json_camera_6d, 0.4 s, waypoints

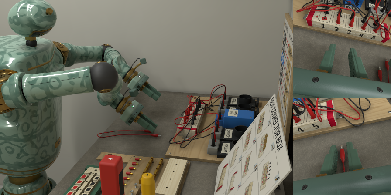R 23 113 1386, 81 59 -3, -27 33 -90, 20. L 43 -7 1530, 80 60 -2, -28 34 -90, 28. Base. Camera 625, -3 -94 -34
{"right": {"position": [0.023, 0.113, 1.386], "rotation": [0.524, -0.737, -0.427, -0.271, 0.331, -0.904], "gripper": 0.020}, "left": {"position": [0.043, -0.007, 1.530], "rotation": [0.529, -0.728, -0.436, -0.276, 0.338, -0.900], "gripper": 0.028}, "base": [0.000, 0.000, 0.000]}

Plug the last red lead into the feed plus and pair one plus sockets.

{"right": {"position": [0.025, 0.138, 1.399], "rotation": [0.521, -0.732, -0.439, -0.294, 0.329, -0.897], "gripper": 0.020}, "left": {"position": [0.043, -0.007, 1.531], "rotation": [0.531, -0.728, -0.435, -0.275, 0.337, -0.900], "gripper": 0.028}, "base": [0.000, 0.000, 0.000]}
